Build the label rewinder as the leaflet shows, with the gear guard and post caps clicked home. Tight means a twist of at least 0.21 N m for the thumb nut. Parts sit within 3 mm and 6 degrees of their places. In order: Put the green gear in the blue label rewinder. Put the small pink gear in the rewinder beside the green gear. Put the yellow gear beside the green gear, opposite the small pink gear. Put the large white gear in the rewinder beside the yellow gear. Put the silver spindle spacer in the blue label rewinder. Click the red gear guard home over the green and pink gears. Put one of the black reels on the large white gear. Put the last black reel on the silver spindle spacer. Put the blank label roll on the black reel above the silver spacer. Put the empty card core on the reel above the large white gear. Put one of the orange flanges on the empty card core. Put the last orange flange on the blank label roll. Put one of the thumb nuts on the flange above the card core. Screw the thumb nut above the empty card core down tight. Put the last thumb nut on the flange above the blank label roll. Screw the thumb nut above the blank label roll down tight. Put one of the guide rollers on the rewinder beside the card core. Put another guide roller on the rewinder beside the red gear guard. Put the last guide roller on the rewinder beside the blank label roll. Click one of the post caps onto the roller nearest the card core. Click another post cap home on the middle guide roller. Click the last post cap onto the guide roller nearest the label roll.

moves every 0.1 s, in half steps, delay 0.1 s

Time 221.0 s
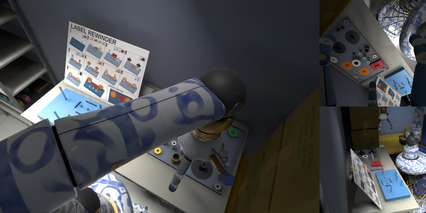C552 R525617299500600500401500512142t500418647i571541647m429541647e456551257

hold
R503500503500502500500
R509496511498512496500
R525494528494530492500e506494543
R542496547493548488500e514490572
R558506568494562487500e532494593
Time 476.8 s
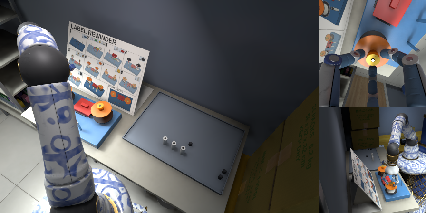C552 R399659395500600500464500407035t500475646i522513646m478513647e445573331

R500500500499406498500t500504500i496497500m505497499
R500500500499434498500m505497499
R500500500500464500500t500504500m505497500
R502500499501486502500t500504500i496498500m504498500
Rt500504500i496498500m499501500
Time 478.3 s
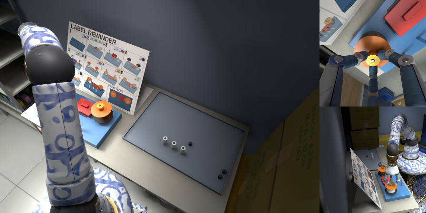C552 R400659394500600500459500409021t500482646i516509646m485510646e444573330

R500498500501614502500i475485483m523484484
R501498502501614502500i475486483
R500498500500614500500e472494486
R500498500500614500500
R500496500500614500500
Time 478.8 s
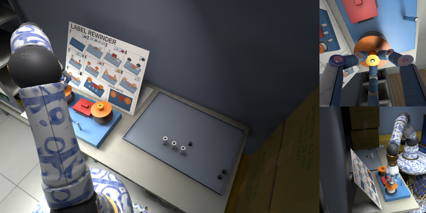C552 R400659395500600500401500490020t500482646i516509646m485510646e438571327

R500496500500614500500
R500496500500614500500
R500496500501614502500m522483485
R500496500501614502500
R499496498500614500500
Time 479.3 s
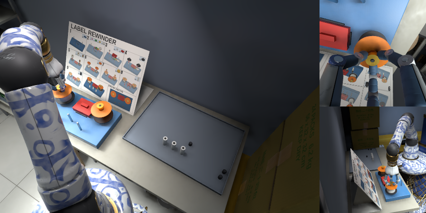C552 R400659395500600500442500581020t500482646i516509646m485509646e432571324

R497496499500612500500
R497496499503602501500i476485484m523483484
R499496498503582501500
R499496498500568500500
R497496499500562500500
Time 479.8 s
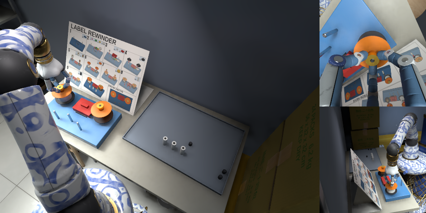C552 R400659395500600500527500596020t500482646i516508646m485510646e428571322

R497496499501562502500
R497496499501562502500
R497496499500562500500t501520489i476487484m521481483
R496496500500562500500
R496496500501552502500
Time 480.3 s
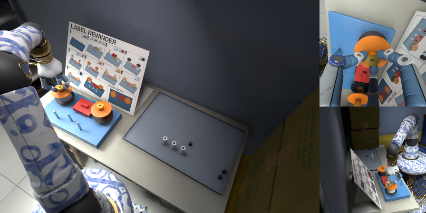C552 R400659395500600500574500567020t500482646i517508646m486511646e425572321

R500500500500494500500i475487484m521480484
hold
hold
R499498498500500500500
hold
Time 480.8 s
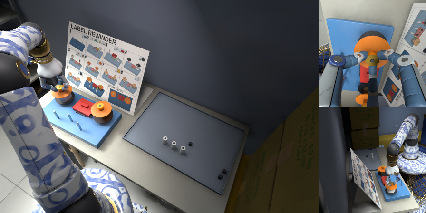C552 R400659395501600500577500564020t500482646i516509646m485509646e425572321

hold
R499498498500508500500
R499498498500520500500t501520489i476486484m521480483
R499498498500526500500
R499498498500526500500
R498498501500518500500
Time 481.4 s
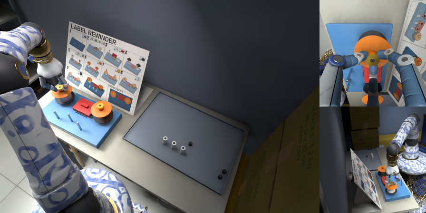C552 R400659394501600499586500551020t500481646i517507646m485510646e424572321

Rt501520490m520478484
hold
hold
R498498501500512500500t501520489i475489484m520478483
R497498499503522501500
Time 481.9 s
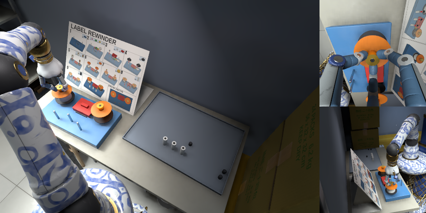C552 R400659395501600499589500546021t500481646i517507646m485510646e424572321

R498498501503526501500t501520489i474489484m519478483
R498498501500526500500t501520489m519477483
R499498503500518500500t501519490m521483485
R501498502t501519490m523490486
Rt501519490m523491486
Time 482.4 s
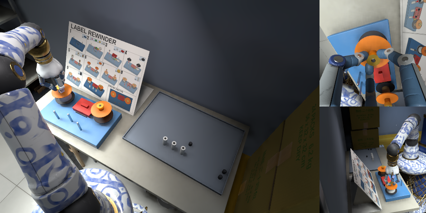C552 R400659394500600500595500531020t500483645i518507646m483502645e423572320

Rt501519490
R502498504500502500500t501518490m523490486
R502498504500510500500t502518490i472489483m523491486
R502498504500518500500t502518490m524491486
R502498504500522500500t502518490m524491486
R502498504502522499500t502518490i471490483m523491486
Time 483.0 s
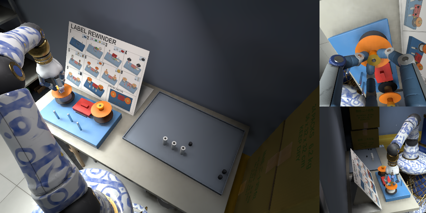C552 R400659394500600499597500524020t500483645i519506646m484504645e423572320

R502498504502516499500t502518491i470491483
Rt502518491
Rt502517491i469492483
Rt502517490
Rt502517490i468493482
R502498505500508500500t502517491m522489487
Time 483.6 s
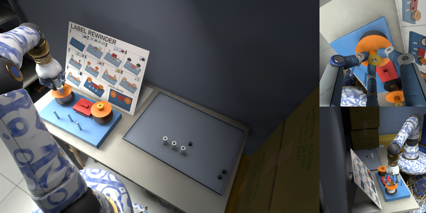C552 R400659394501600500599499516020t500484645i520506646m485506645e422572320

R502498505500516500500t502517491
R502498505501520502500t502516491
R504500505501518502500t502516491i467494482m522488486
R504500505500512500500t502516491i466494480m523487485
Rt502516492i467495481m523486485
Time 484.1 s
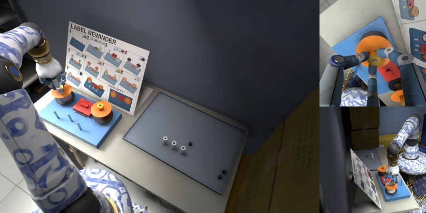C552 R399659394500600499600500504020t500484645i519505646m484509646e422573320

Rt502515492i467495481
Rt502515492i468496481m525485484
R505500502502502499500t502515492i467496481
R504500500502512499500t502515493i467497482
R504500500502522499500t502514493
R504500500500526500500t502514493i467498482
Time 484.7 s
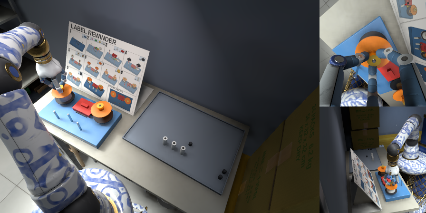C552 R399659394501600500600499497020t500484645i518505646m484510646e421573320

R504500500500526500500t503514492i467499482m524483483
Rt503514493i466500482
R504500500502508499500t503514493i466501482m524481483
Rt503513493
R506500499500502500500t503513493i465502481m524480482
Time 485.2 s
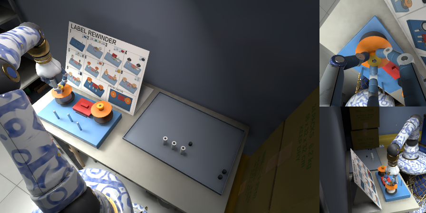C552 R399659394500600500599500484020t500485645i519504646m484511646e420573319

Rt503513493i465503481
Rt503513493
R502498499500500500500t503513493
Rt503512493
Rt503511494m526487483
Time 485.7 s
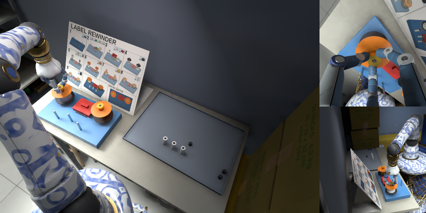C552 R399659395500600500599500484017t500487644i518506646m482503645e420573320

Rt503509496m528492484
Rt502507497i470495484m524493487
Rt501503498i489497495m511497495
Rt500500499i500501500m499500500
Rt500499499i500502500
Rt500499499i500503500m498501500
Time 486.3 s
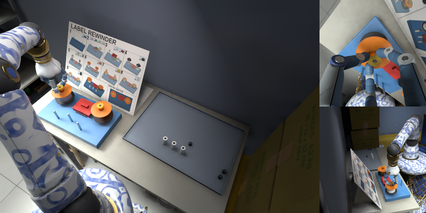C552 R399659395500600500599500484021t500484644i520505646m481502645e420573320

R504500498t500499500i500503500m498501500
Rt500497500i502504500m496503500
Rm497502500
Ri501503499
hold
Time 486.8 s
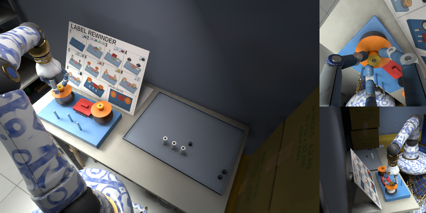C552 R400659394500600499599500484028t500481644i522510646m477504645e420573320

Rt500497501i500501500m500504501
R503500501500488500500t500496502i500502501m500506501
R505500502500472500500t500495502m500507501
R504500500500446500500m500505501
R502498499500422500500i500501500
R500498500500408500500t500498500
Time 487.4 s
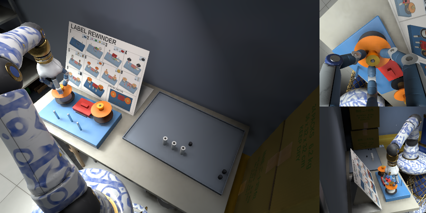C552 R400659394500600500599500512034t500476646i522512647m478511646e423572320

R500500500500404500500
R500500500500404500500
R500500500499404498500t500500501
R501500502499404498500
R501500502498404501500i499500500m502500500
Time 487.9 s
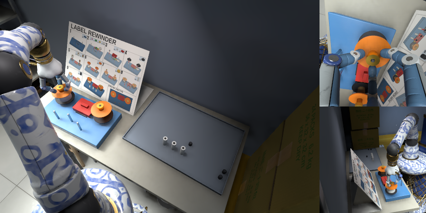C552 R400659394501600500554499584035t500474647i522512646m478512647e428572322

R502498499498422501500t500505500i496498500m505498500
R502498499500448500500t500506500
R500500500500472500500t500506500i496498500m505497500
Rt500506500i496498500m505497500
Rt500501500i496498500m505497500
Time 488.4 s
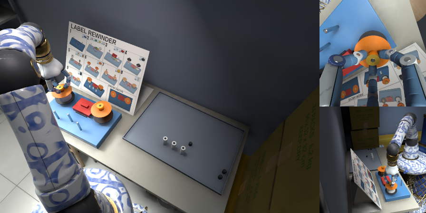C552 R400659395500600500504500600025t500480647i519511647m483510647e430571324

Rt500503499i497498499m503498499
Rt500508496i491495496m509495495
Rt500514494i486492492m514492491
Rt500515493i484491491m516491490
hold
Ri484489490m517490490
R500498500500508500500t500521489i477485485m523486484
R500498500500518500500t500521488i476484484m524485483
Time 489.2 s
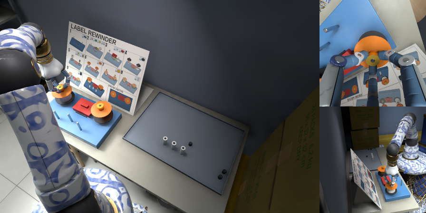C552 R400659395500600500505500600021t500482647i516510646m485509646e430571324

R500498500500526500500t500522488
R500498500500526500500m523484484
R500498500500518500500i475486484m522483484
hold
Ri474488484m520481485
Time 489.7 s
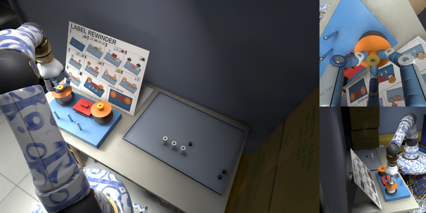C552 R400660395500600499524501597020t500482646i518508646m487511645e429572323

hold
hold
R498498501502508499500
R498498501502520499500m519480484
R498498501500526500500
R498498501500526500500i473490484m519479484
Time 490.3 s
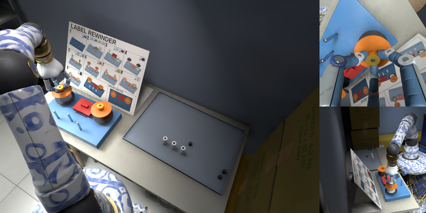C552 R400660395501600500532500595020t500482646i518507646m487511646e429572323

R498498501501520502500
Ri472492484m517476484
hold
R498498501i472493484m516474484
R500500500500500500500
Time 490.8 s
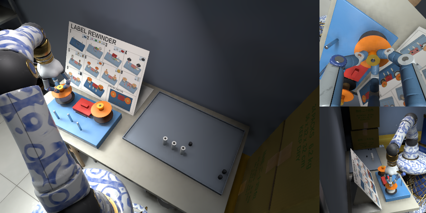C552 R400660394500600499541500591020t500482646i518507646m488513646e429571323

hold
Rt501521488i471494484m515473484
hold
Rt501521489i473492484m516474484
Rt500511496i487496494m510489494
Rt500501500i501499500m501501500
Rt500499500i501499500m500501500
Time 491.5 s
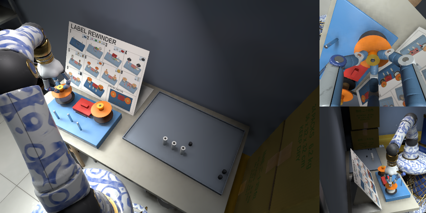C552 R400660395500600499540501592021t500481647i517508646m488512646e429571323

Rt500499500i502500500m498500500
Rt500498500m497500500
Rt500497500i503501500m497500500
Rt500495499i504503500m493500500
Rt500496499i503504500m493499500
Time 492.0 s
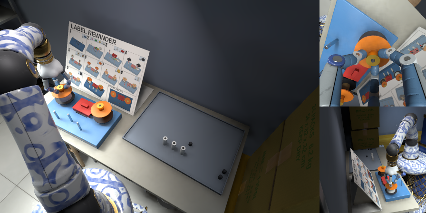C552 R400660394500600499541501591030t500477647i521509646m484514646e429571323

Ri501503500
hold
R500490500
R500476500502502499500
R509466496502500499500
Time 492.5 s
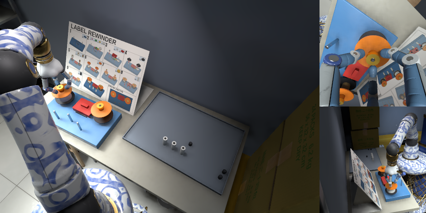C552 R400657395500600500542500591035t500474646i523512646m478513646e429571322

R523460488500498500500i500501500
R549464478498494501500
R577474466500488500500t500506498i492496497m507495497
R595484458500486500500t500502500i498499500m501499500
R601490456500484500500t500503499i495498499m504497499
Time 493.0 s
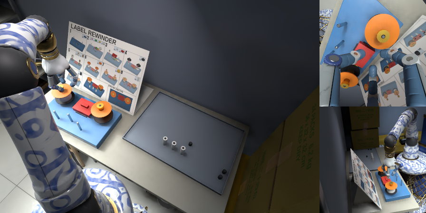C552 R415650388500600501535499594027t500478645i518510645m482511645e438562313

R603496455497482499500t500510496i488493494m512493494
R603500455497482499500t500501500i499500500m501500500
R603500455497482499500t500506498i492495497m508495497
R603500455499482498500t500494503i507504504m493504504
R603498455499482498500
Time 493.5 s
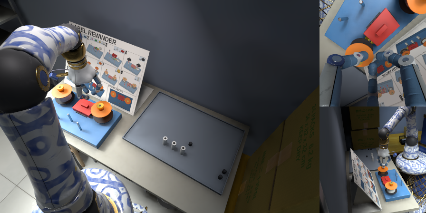C552 R442649376499600501519499598015t500482644i512507643m487507643e450555301

R603498455499480498500
R603500455499480498500
R603500455497480499500
R603502455497480499500
R603504455499482498500
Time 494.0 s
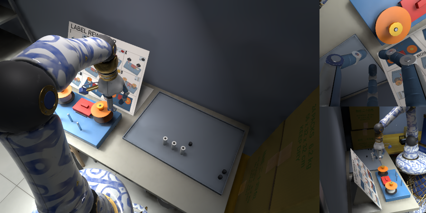C552 R469649364499600500500500600028t500477646i519511646m481511646e457552292

R603508455499482498500
R603510455499482498500
R601516456499482498500
R599522457499484498500
R595534458499486498500
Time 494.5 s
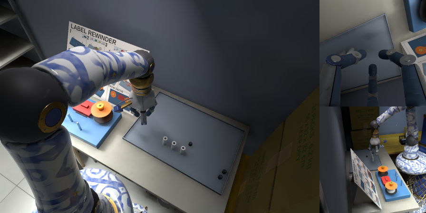C552 R496653352499600501484499599028t500477646i519511646m481511646e461552290

R592546460499486498500
R575556467499488498500
R551562477499492498500
R528554490
R512538497
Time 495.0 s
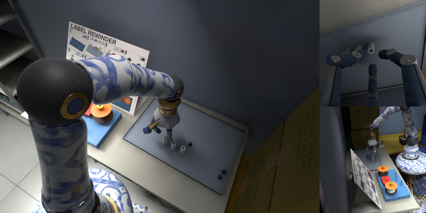C552 R513667345499600500475500597028t500477646i519511646m481511646e468555299

R502522499
R500508500
hold
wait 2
R498502501
R499504503
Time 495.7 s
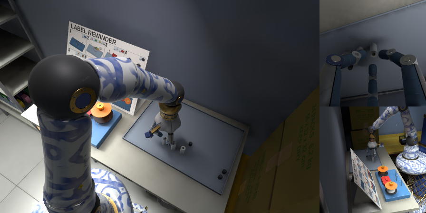C552 R513670345500600500476500597028t500477646i519511646m481511646e468555301

R499506503
R498508501
R498510501
R500510500
R500510500
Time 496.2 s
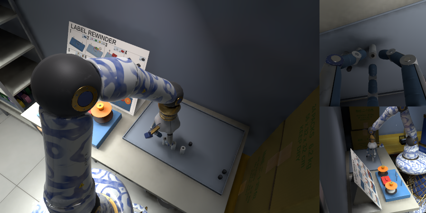C552 R513672345500600500476500597028t500477646i519511646m481511646e469556303

R500510500
R500510500
R500510500
R500510500
R500510500
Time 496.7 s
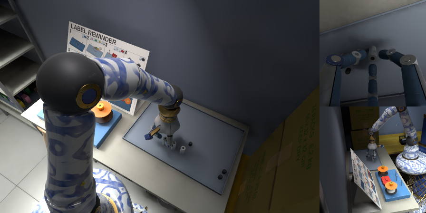C552 R513675345500600500476500597028t500477646i519511646m481511646e470557305

R500510500
R500508500
R500508500t500504500i497498500m503498500
R502510499
R502508499t500504500i497498500m504498500
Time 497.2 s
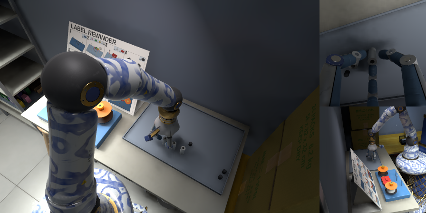C552 R513677345500600500476500597026t500479646i518510646m482510646e471558306

Rt500504500i496498500m504498500
Rt500504500
Rt500504500i496498500m504498500
Rt500504500i496498500m504498500
Rt500499500i501500500m504498500
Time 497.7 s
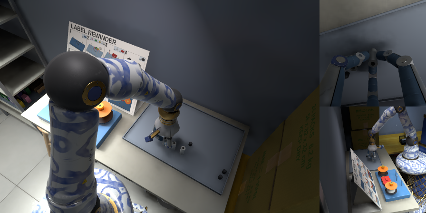C552 R513678345500600500476500597015t500484647i514508647m487508647e471558306

Rt500504498i495497497m505497497
Rt500510495i488493493m511493493
Rt500514493i483491490m514491490
Rt500510495i487493492m511494493
Ri487492493m511495494
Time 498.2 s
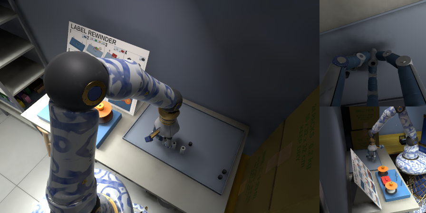C552 R513678345500600500476500597012t500486646i513508646m488506645e471558306

R500492500
R498480501i488492493
R491458500500498500500
R483436501
R464424503500496500500i487491492m512495493
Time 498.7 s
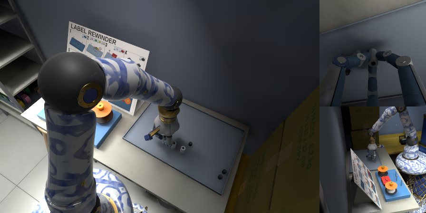C552 R512672346500600500475500597012t500486646i513508646m488506645e468555300

R441424506500494500500t500511495i485490491m514494492
R421436509498492501500t500512494i483489489m516493491
R406450511498492501500t500513493i482489488m516493490
R398464512498490501500
R394476512499488503500
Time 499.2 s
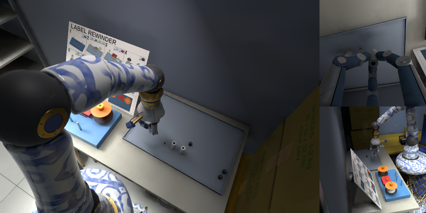C552 R493655348501600500469500595011t500487646i513507646m489506645e460551284

R392486513499486503500
R392492513499486503500
R391498511501486502500
R391500511501486502500
R389500512499488503500
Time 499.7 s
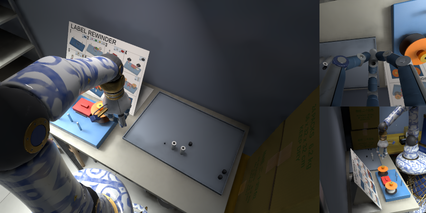C552 R465652350501600500458500591011t500487645i513507646m489506645e457550279

R390500513499488503500
R390502513501488502500
R391504511501488502500
R402506510499488503500
R419508509499490503500i482488488m516494491
